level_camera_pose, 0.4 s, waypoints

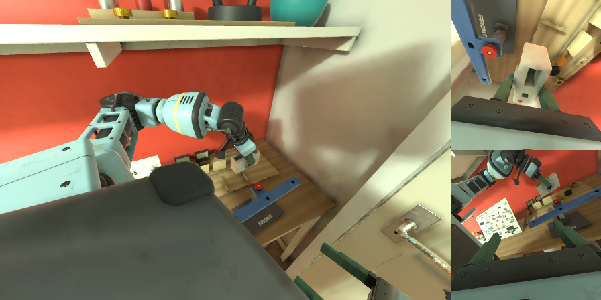R 171 346 82, -61 22 76, 78 33 53, 110. L 82 385 435, 32 91 25, -50 -7 87, 48. Base. Head 51 39. Camera 614, 0 63 78, 100 0 0
R543587271439522576578533553110 L521596359532591525450493587048 B500500500 E500500

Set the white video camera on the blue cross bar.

R543586271439522576578533553110 L536594331528593522448496585038
